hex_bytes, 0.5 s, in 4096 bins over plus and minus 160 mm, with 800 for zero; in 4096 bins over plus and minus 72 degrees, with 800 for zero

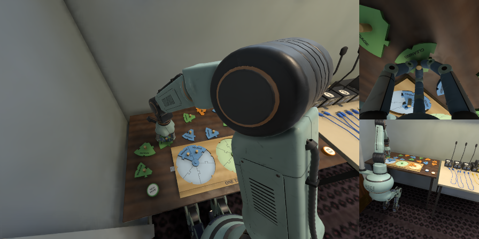R -70 558 340, -1 100 0, 83 0 55, 7, tips 0 -13 146, 10 6 147, -9 5 147. Base. Head -13 50. Camera 1367, 0 76 65, 100 0 0

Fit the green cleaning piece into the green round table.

802800707800800800FFF8008237ED7DF7E67DF8207E97E7800800800800800
